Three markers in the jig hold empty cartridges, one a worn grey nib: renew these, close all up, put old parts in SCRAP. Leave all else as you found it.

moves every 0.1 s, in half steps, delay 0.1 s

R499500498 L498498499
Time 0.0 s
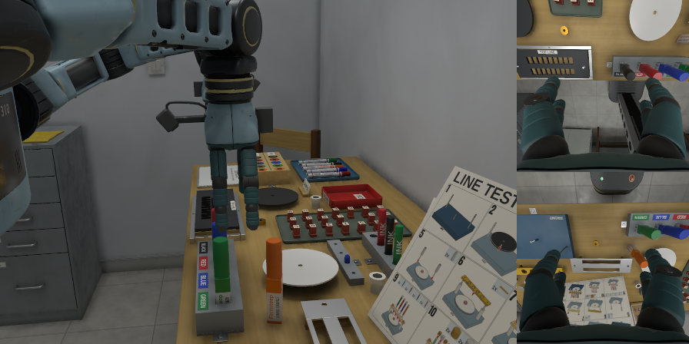C517 R492553394500600500489500599111t519434631i519566631m481566631r481434631e452495329 L478554497499600500511500401112t519566631i519434631m481434631r481566631e411511532

L498498499500528500500
L499498498500570500500
L497498497500610500500
R496498499 L497500497500632500500
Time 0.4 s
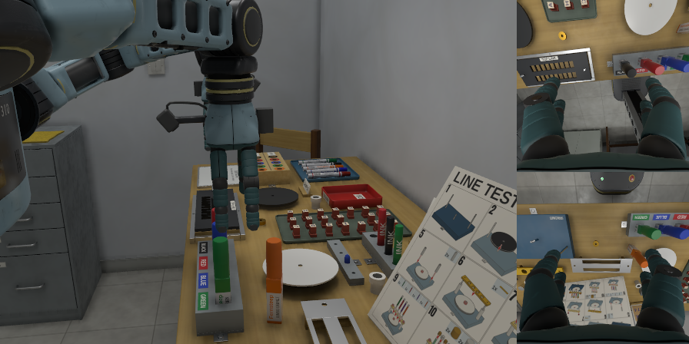C517 R492553394500600500489500599111t519434631i519566631m481566631r481434631e452495329 L478554497499600500484500401112t519566631i519434631m481434631r481566631e411512532

L496500499500642500500e502504501
L498500499500646500500
L498498499500648500500
L499498498500648500500
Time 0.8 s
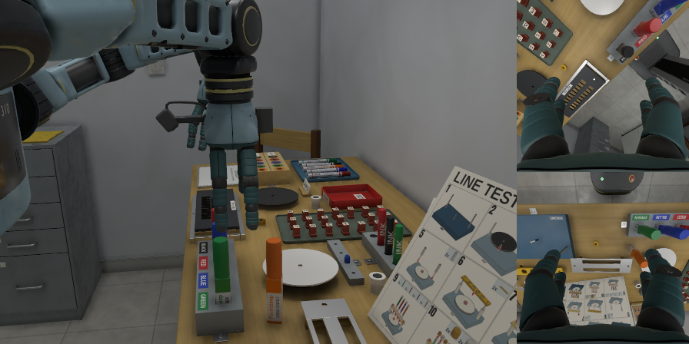C517 R492553394500600500489500599111t519434631i519566631m481566631r481434631e452495329 L478554497499600500420499439112t519566631i519434631m481434631r481566631e412513532

L499498498500648500500e502506501
L499498498500648500500
L498500499500648500500
L498500499500648500500e502500499
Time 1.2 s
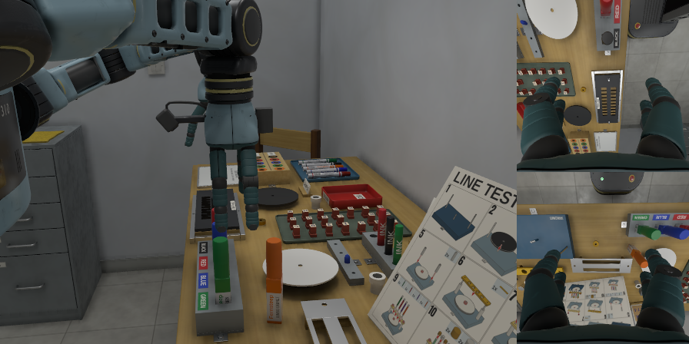C517 R492553394500600500489500599111t519434631i519566631m481566631r481434631e452495329 L478554497500600500401500514112t519566631i519434631m481434631r481566631e412514533

L498498499500648500500
L497498497500648500500
L497498497500648500500
L497498497500646500500
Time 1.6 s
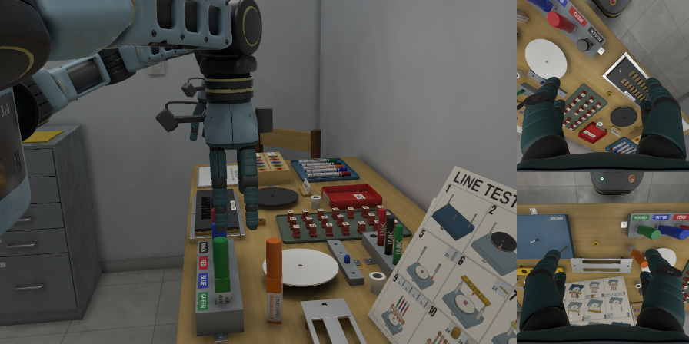C517 R492553394500600500489500599111t519434631i519566631m481566631r481434631e452495329 L478554497500600500440500580112t519566631i519434631m481434631r481566631e412515533

L498500499500620500500
L498498499500578500500
hold
hold
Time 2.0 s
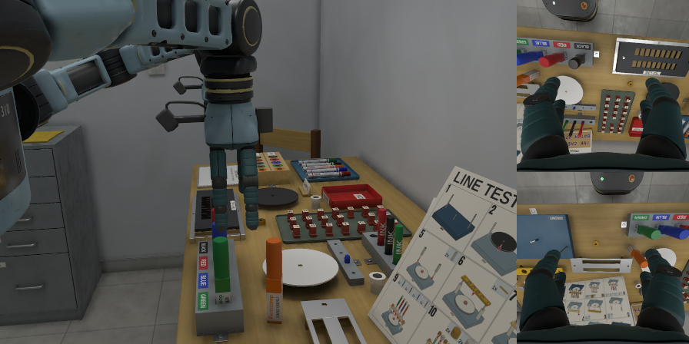C517 R492553394500600500489500599111t519434631i519566631m481566631r481434631e452495329 L478554497500600500487500599112t519566631i519434631m481434631r481566631e412516533

hold
hold
hold
R498494499 L499494498e501488498
R498482499e501484502 L499482498e501476498
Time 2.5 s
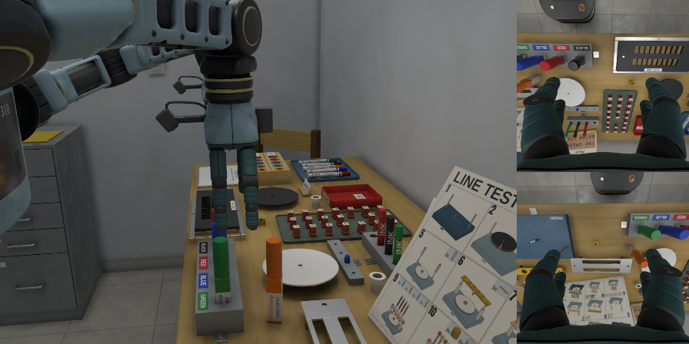C517 R492553394500600500489500599111t519434631i519566631m481566631r481434631e452495329 L478554497500600500489500599112t519566631i519434631m481434631r481566631e412516533

R499464498e501468502 L499464498e501460498
R499446498e501454502 L496446499e503450497
R497434497e499444502 L497432497e505442497
R496434499e501442502 L497434497e505440497
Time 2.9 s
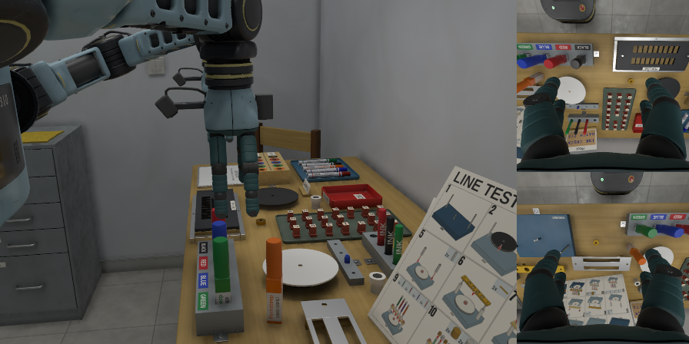C517 R492546394500600500489500599111t519434631i519566631m481566631r481434631e452489329 L478547497500600500489500599112t519566631i519434631m481434631r481566631e412509533

R496436499e501440502 L499436498e505440497
R499440498e501442502 L498440499e502440499
R499442498e501444502 L498442499e502442499
R499446498e501446502 L498444499e502444499
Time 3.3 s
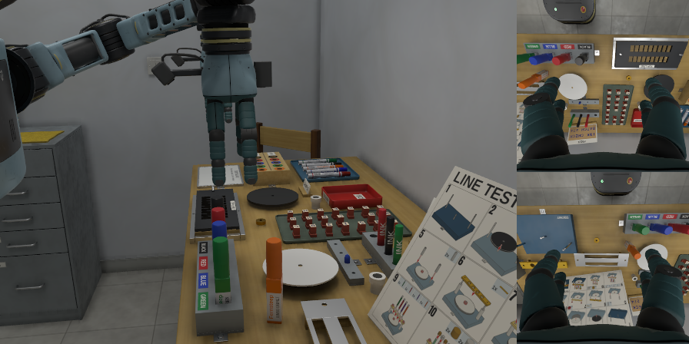C517 R492537394500600500489500599111t519434631i519566631m481566631r481434631e452480329 L478538497500600500489500599112t519566631i519434631m481434631r481566631e412500532

R498448499e502448501 L497446497e502446499
R498456499e504450501 L497456497e502448501
Re504464501
L498486499
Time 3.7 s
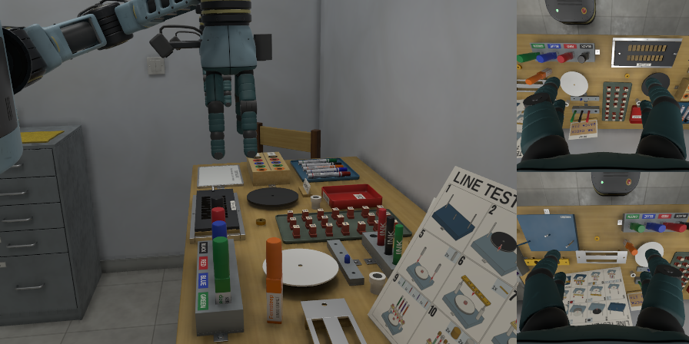C517 R492530395500600500489500599111t519434631i519566631m481566631r481434631e452472329 L478531497500600500489500599112t519566631i519434631m481434631r481566631e412492533

hold
hold
hold
R497498497
hold
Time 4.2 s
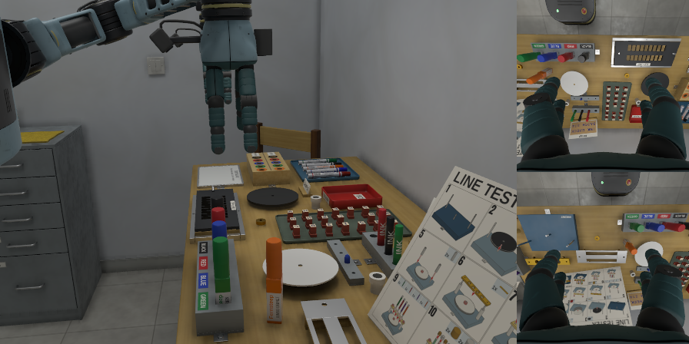C517 R492529395500600500489500599111t519434631i519566631m481566631r481434631e452471329 L478530497500600500489500599112t519566631i519434631m481434631r481566631e412491533

hold
B500505495
B500513486
B499523476
B499532466
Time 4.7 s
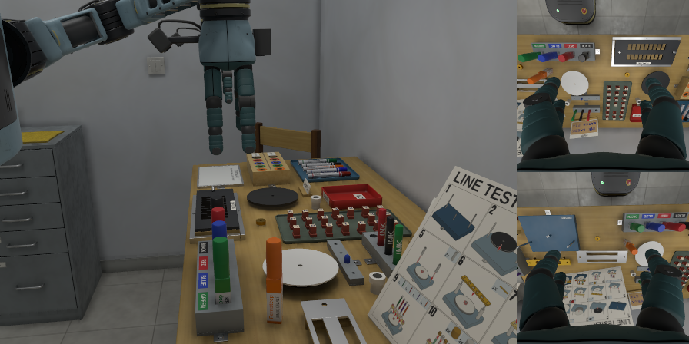C517 R491529394500600500491500600111t519434631i519566631m481566631r481434631e448471331 L480530497500600500491500600112t519566631i519434631m481434631r481566631e416491536

B500541458
B501549450
B501554444
B501558438
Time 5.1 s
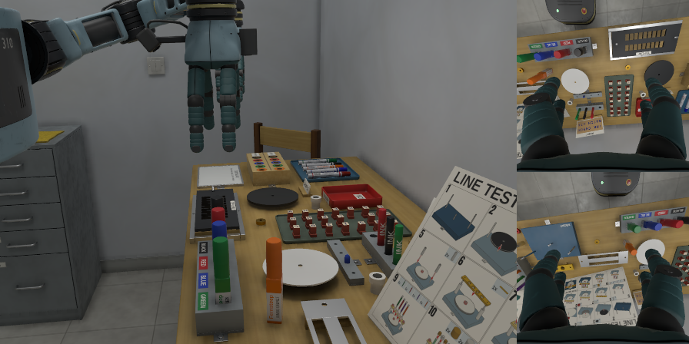C517 R486529397500600500504500600111t519434631i519566631m481566631r481434631e435471340 L488530501500600500504500600112t519566631i519434631m481434631r481566631e431491548

B501562435
B501564434
B501564434
B501562435
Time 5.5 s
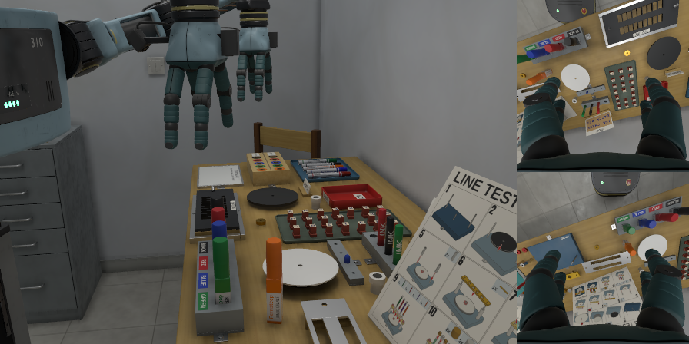C517 R479529403500600500525500597111t519434631i519566631m481566631r481434631e419471356 L504530504500600500525500597112t519566631i519434631m481434631r481566631e454491561

B501559438
B501554443
B501548449
B500541456
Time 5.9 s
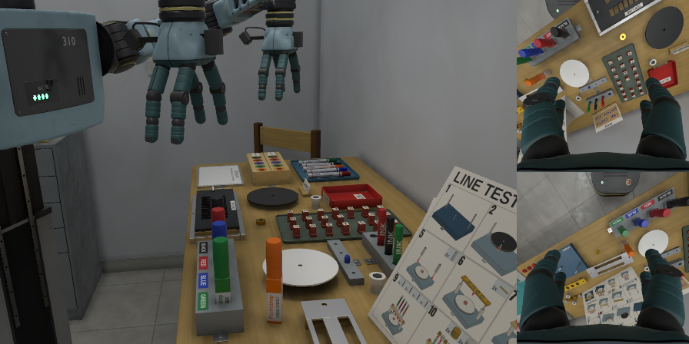C517 R476529409500600500539500592111t519434631i519566631m481566631r481434631e408471372 L515530505499600500539500592112t519566631i519434631m481434631r481566631e477491568

B500533465
B499524475
B500515485
hold
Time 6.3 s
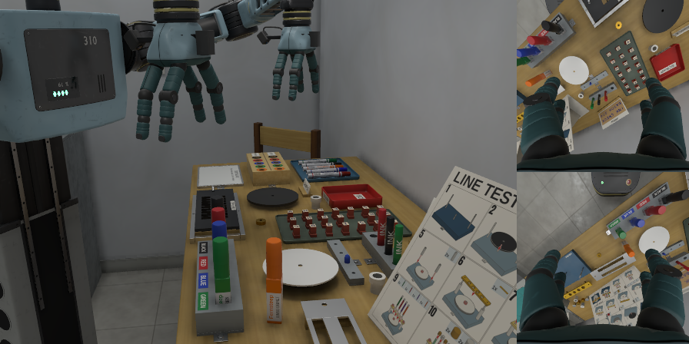C517 R474529412500600500548500588111t519434631i519566631m481566631r481434631e403471380 L522530504499600500548500588112t519566631i519434631m481434631r481566631e488491570

hold
hold
hold
hold
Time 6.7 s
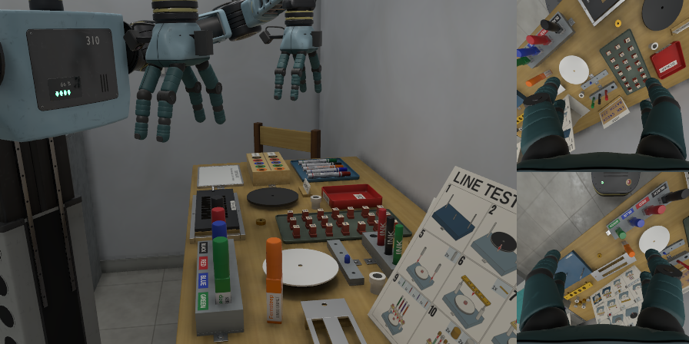C517 R474529411500600500548500588111t519434631i519566631m481566631r481434631e403471380 L522530503500600500548500588112t519566631i519434631m481434631r481566631e488491570

hold
hold
hold
hold
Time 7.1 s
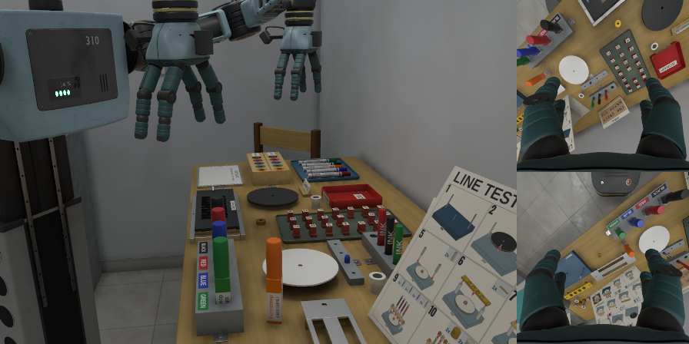C517 R474529412500600500548500588111t519434631i519566631m481566631r481434631e404471381 L522530504499600500548500588112t519566631i519434631m481434631r481566631e488491570

R496512520500494500500t500508500i500492500m500492500r500508500 L493510504500492500500t500492500i500508500m500508500r500492500
R499526544500488500500t500512500i500488500m500488500r500512500 L490522512500482500500t500488500i500512500m500512500r500488500
R501546578500480500500t500511500 L485540521500470500500t500488500i500512500m500512500r500488500
R504560602500474500500t500511499i500489499m500489499r500511499 L483554528500460500500t500489500i500511500m500511500r500489500
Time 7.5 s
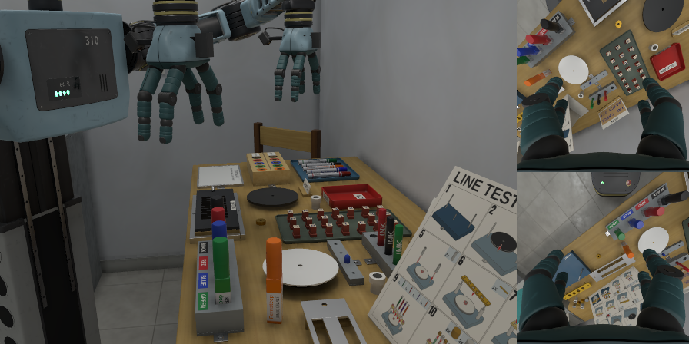C517 R474531415500600500545500589098t519443631i519558632m481558632r481442632e406471382 L521532504500600500544500590099t519557631i519442631m481442631r481558631e487492572

R504572618501468498500t500511500i500489500m500489500r500511500 L480564532500454500500t500489500i500511500m500511500r500489500
R504576625501466498500t500511500i500489500m500489500r500511500 L479568533500450500500t500489500i500511500m500511500r500489500
R503578628502464499500t500512500i500488500m500488500r500512500 L479568533500448500500t500489500i500511500m500511500r500489500
R503578628502464499500t500512500i500489500m500489500r500511500 L478568531500448500500t500489500i500511500m500511500r500489500
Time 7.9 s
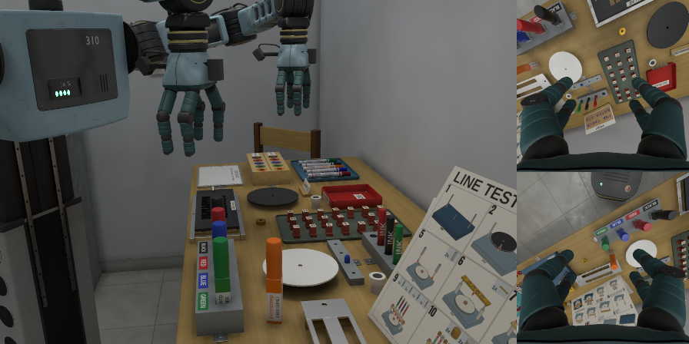C517 R475542432500600499530501595073t519456631i519546631m481546631r481454631e416474388 L519542509500600500521500598074t519544631i519454631m481454631r481546631e484497578

R503578628502464499500t500512500i500489500m500489500r500511500 L478568531500448500500t500489500i500511500m500511500r500489500
R503578628502466499500t500512500i500488500m500488500r500512500 L477568533500448500500t500488500i500511500m500511500r500489500
R503580628502466499500t500512500i500488500m500488500r500512500 L477568533500448500500t500488500i500512500m500512500r500488500
R504580629502466499500t500505500i500488500m500488500r500512500 L477568533500450500500t500488500i500512500m500512500r500488500
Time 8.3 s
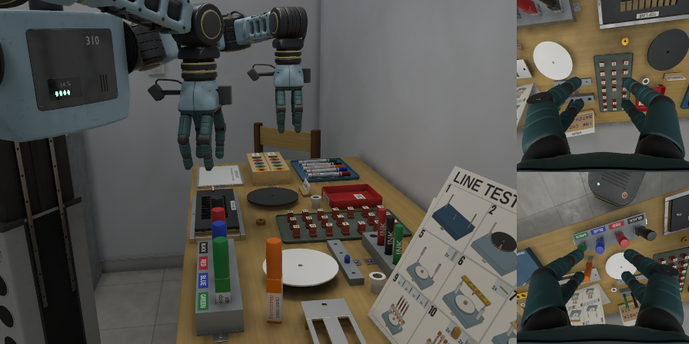C517 R476554452500600500512500599046t519470631i519533631m481533631r481467631e428478399 L516553514500600500493500600048t519530631i519466632m481466632r481534632e481501583

R504578629501466498500t500505500i500494500m500494500r500506500 L476568530500450500500t500494500i500512500m500512500r500488500
R504576623501466498500t500503500i500494500m500494500r500506500 L478566531501452498500t500496500i500506500m500506500r500494500
R501570599501472498500t500512497i500484495m500484495r500516495 L480556525501458498500t500495498i500507498m500507498r500493498
R500562569502480499500t500502499i500497499m500497499r500503499 L483542520501466498500t500498500i500502500m500502500r500498500
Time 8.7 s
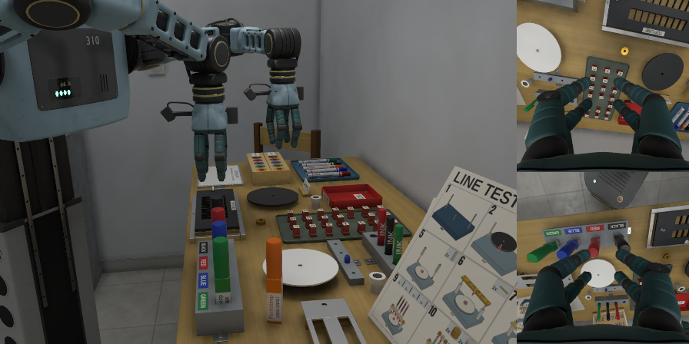C517 R477566472500600499494501600030t519477631i519524631m481524631r481476631e437486414 L513563519500600500467500594028t519522631i519477632m481478632r481523632e477504587

R497542537t500499500 L488526511
Ri500505502m500505502r500495502
L496504501500496500500t500501500
R498502499
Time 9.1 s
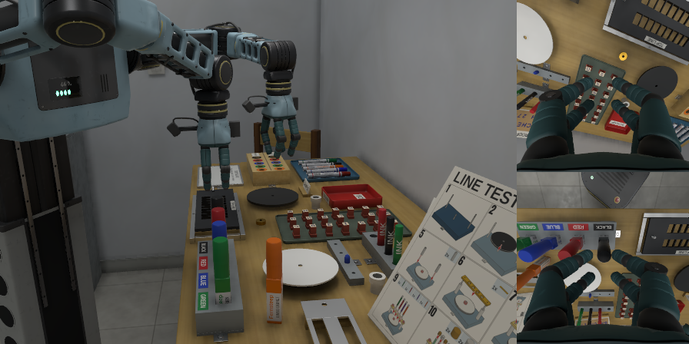C517 R477573478500600500487500599026t519478631i519521631m481521631r481479631e439489418 L512568521500600500456500590025t519520631i519479631m481479631r481521631e475505588

Rr500499500
hold
hold
hold
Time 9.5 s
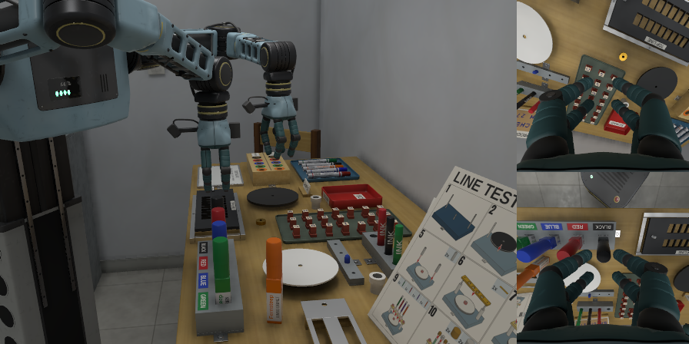C517 R477573478500600500487500599027t519478631i519522631m481522631r481478631e439489418 L512568521500600500456500590025t519521631i519479632m481479632r481521632e475505588

R495498496 L496498499
L494496498
hold
hold
hold
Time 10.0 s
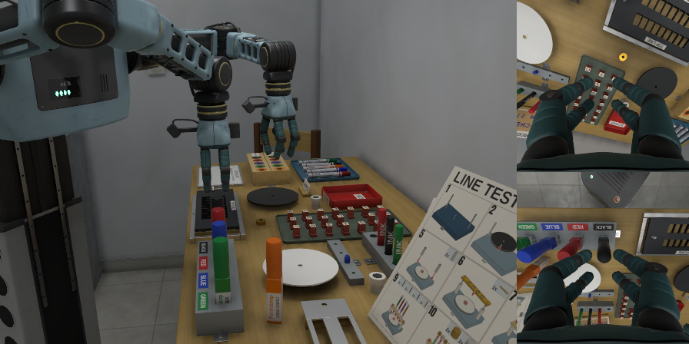C517 R477573478500600501487499599027t519478631i519522631m481522631r481478631e439489417 L511568521500600500456500590025t519521631i519479632m481479632r481521632e475505588

hold
R496518501500504500500
R496536501500508500500
R495554503
R497560503
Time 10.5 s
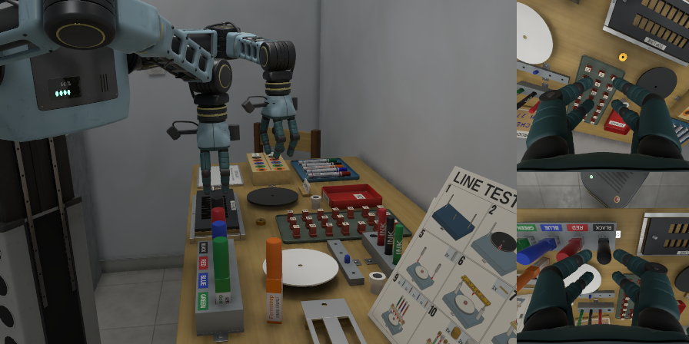C517 R477576478500600500490500599027t519478631i519522631m481522631r481478631e440491418 L511568521500600500456500590025t519521631i519479632m481479632r481521632e475505588

R498560501
R498554501501502498500
R496538499
hold
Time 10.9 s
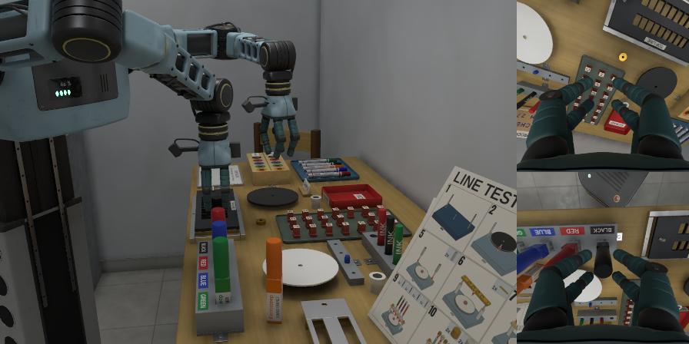C517 R477585479500600500491500600027t519478631i519522631m481522631r481478631e441496420 L511568521500600500456500590025t519521631i519479632m481479632r481521632e475505588

hold
Rt500504500i500494500m500494500r500505500
hold
Rt500504500
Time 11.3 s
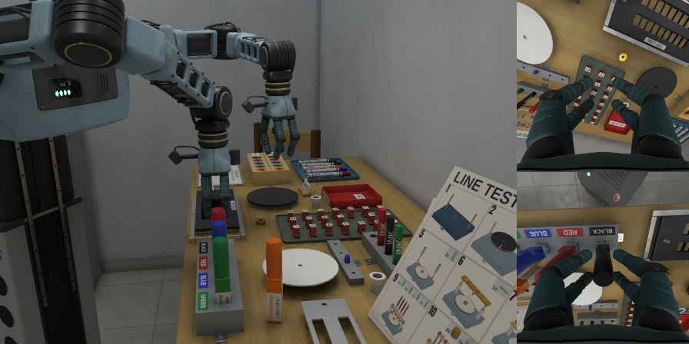C517 R477587478500600500491500600024t519480631i519520631m481520631r481480631e441496420 L511568521500600500456500590025t519521631i519479632m481479632r481521632e475505588

Rt500504500i500494500m500494500r500505500
Rt500504500i500494500m500494500r500505500
Rt500504500
Rt500504500i500494500m500494500r500505500
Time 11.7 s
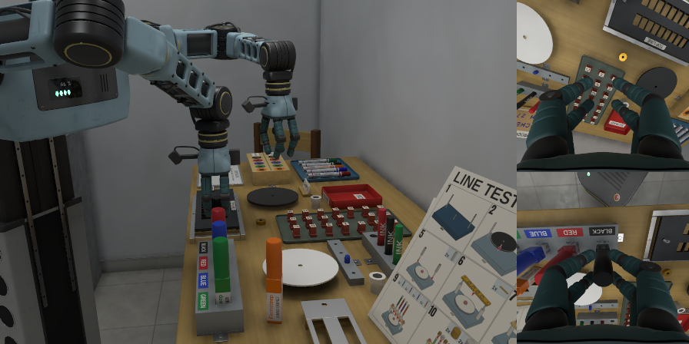C517 R477587479500600501491500600012t519485631i519513631m481513631r481485631e441496420 L511568521500600500456500590025t519521631i519479632m481479632r481521632e475505588

Rt500504500i500494500m500494500r500505500
Rt500504500i500494500m500494500r500505500
Rt500504500i500495500m500495500r500505500
Rt500505500r500505500
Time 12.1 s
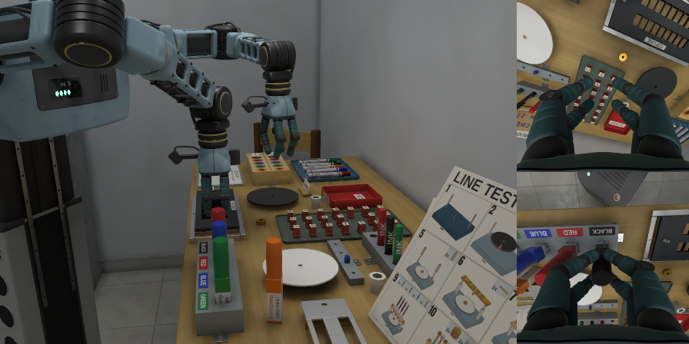C517 R477587479500600501491499600002t519489631i519508632m481507632r481490631e441496420 L511568521500600500456500590025t519521631i519479632m481479632r481521632e475505588

Rt500505500r500506500
Rt500505500
Rt500509496i500484492m500485492r500515493
Rt500524484i500463472m500463472r500536473
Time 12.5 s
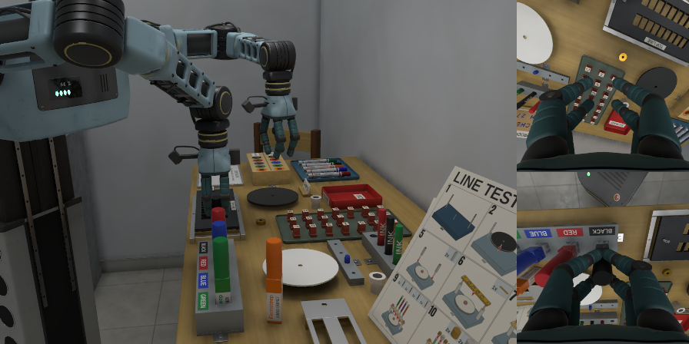C517 R477587479500600501491499600000t519493632i519507632m481507632r481492632e441496420 L511568521500600500456500590025t519521631i519479632m481479632r481521632e475505588

Rt500535471i500452448m500452448r500548449
R498498499500492500500t499535468i500454441m500454442r500546442
R498498499500454500500
R498498499498408499500t499532471r500546443
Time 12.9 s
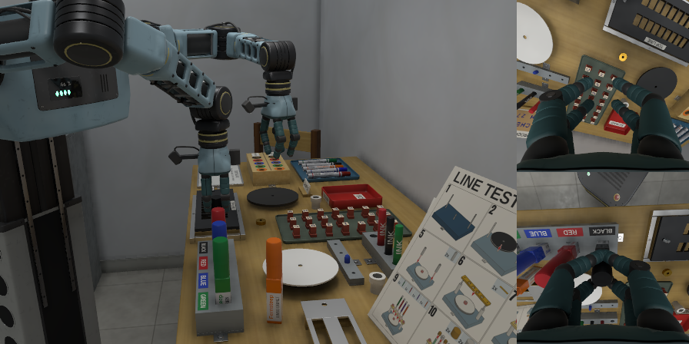C517 R477587479500600501489500599000t519499627i519503631m481502630r481496630e441496420 L511568521500600500456500590025t519521631i519479632m481479632r481521632e475505588

R496500499498372499500t499531472
R496500499498352499500t499531473
R496500499500346500500
R496500499500342500500
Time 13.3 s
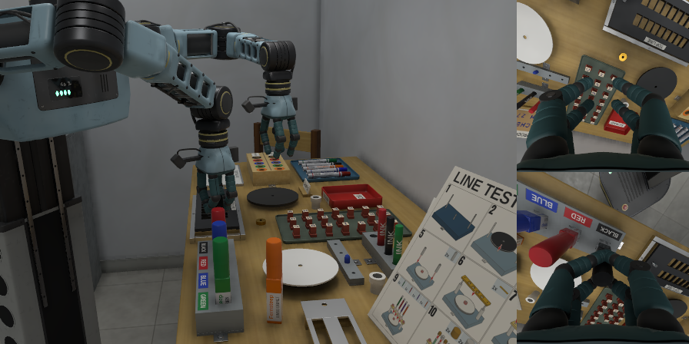C517 R477587479500600500432500574000t519499627i519504631m481503630r481496631e441499419 L511568521500600500456500590025t519521631i519479632m481479632r481521632e475505588

R497500497500342500500i500452439r500547442
R498498499500342500500
R498498499501342498500
R498498499501342498500
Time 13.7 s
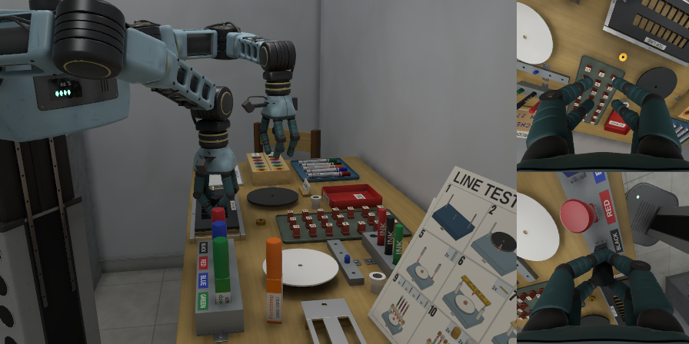C517 R477587479500600500400500499000t519499627i519505632m481502630r481496631e441501418 L511568521500600500456500590025t519521631i519479632m481479632r481521632e475505588

R496498499501342498500
R496498499499342498500
R496498499498342499500i500451438
R498500499499342498500e500506500
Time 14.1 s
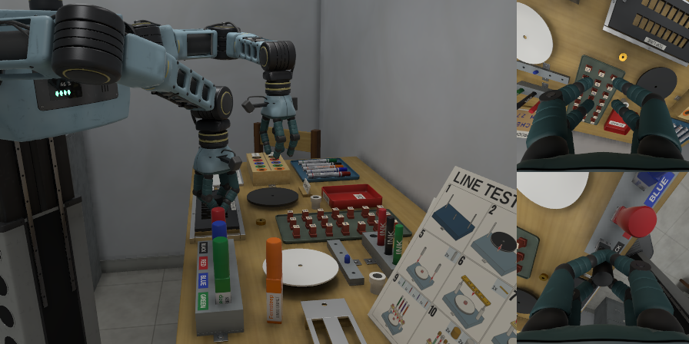C517 R477587478500600500442500419000t519499627i519506632m481502630r481496631e441503417 L511568521500600500456500590025t519521631i519479632m481479632r481521632e475505588

R498500499500342500500m500455443
R496500499500342500500
R496498499500342500500
R496498499500342500500
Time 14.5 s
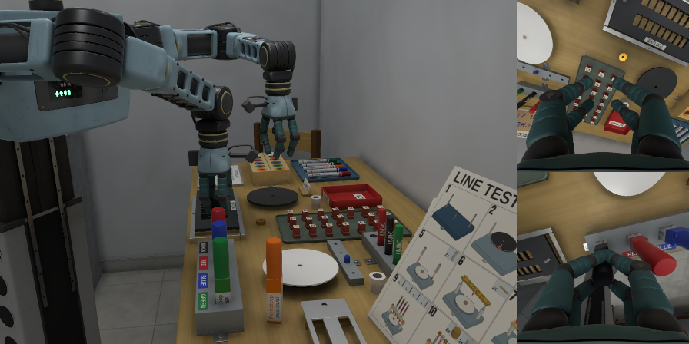C517 R477587479500600500511500401000t519499627i519506632m481502630r481495631e441504417 L511568521500600500456500590025t519521631i519479632m481479632r481521632e475505588

R496498499500342500500
R498498499500342500500
R498500499501342498500
R498500499501342498500m500456445r500547441
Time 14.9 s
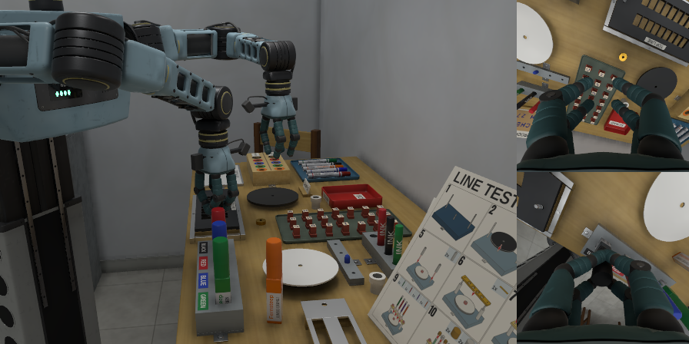C517 R477587479500600500581500442000t519499627i519506632m481500629r481495631e441505416 L511568521500600500456500590025t519521631i519479632m481479632r481521632e475505588

R496500499500342500500
R496500499500350500500i500451439m500457446r500548441
R496500499500390500500t499522484i500458459m500464465r500541460
R498500499500434500500t499501498i500484487m500490491r500516488
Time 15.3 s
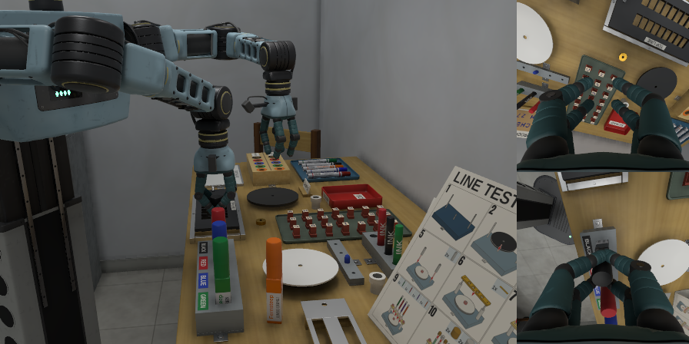C517 R477587478500600500598500519000t519499627i519506632m481500629r481494632e441506415 L511568521500600500456500590025t519521631i519479632m481479632r481521632e475505588

Rt499485504i500509499m500515502r500491499
Rt499484504i500512499m500518502r500489499
R496498499t499486504m500517504
Rt500492502i500509501m500514503
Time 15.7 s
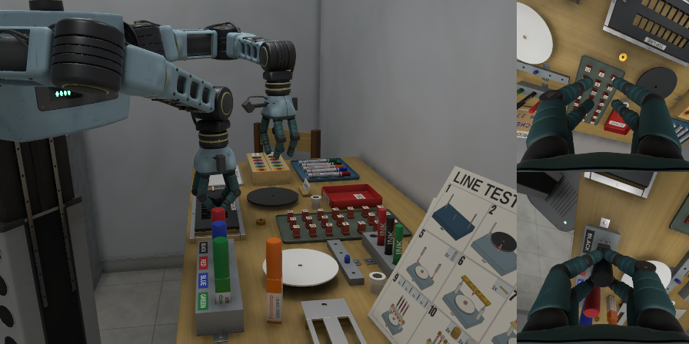C517 R477587478500600500593500538011t519486630i519513631m481511630r481487630e441507416 L511568521500600500456500590025t519521631i519479632m481479632r481521632e475505588

Rt500497500i500505500m500509501
R498498499500508500500t500499500i500502500m500503500
R498498499500546500500i500499500m500499500e503492505
R498498499500592500500i500499500
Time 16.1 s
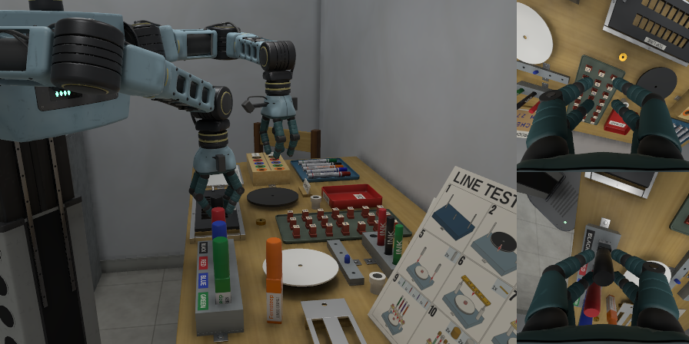C517 R477587478500600500593500536021t519482631i519519631m481521631r481482631e441506416 L511568521500600500456500590025t519521631i519479632m481479632r481521632e475505588

R498498499500628500500
R496500499500648500500
R496500499500654500500
R496500499500658500500
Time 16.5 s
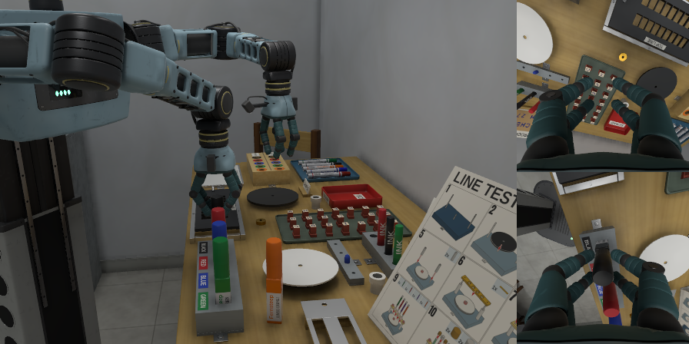C517 R477587478500600500596500473020t519482631i519518631m481518631r481482631e441505416 L511568521500600500456500590025t519521631i519479632m481479632r481521632e475505588

R498498499500658500500
R498498499501658498500
R498498499501658498500
R496498499500658500500
